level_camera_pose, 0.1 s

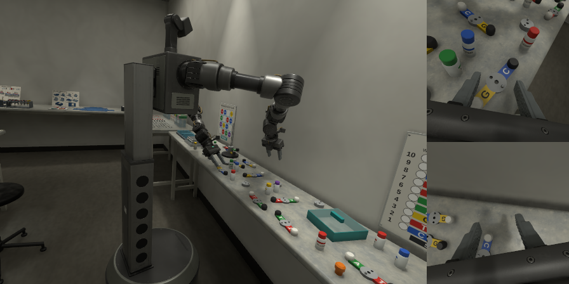R 383 332 1159, 36 86 36, 70 0 -72, 58. L 79 421 1212, 60 64 -48, -63 0 -78, 58. Base. Camera 467, 2 24 97, 100 -9 0
R596583540536586536570500428058 L520605553560564452437500422058 B500500500

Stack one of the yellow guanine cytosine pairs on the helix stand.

L522609551559564451436500423058
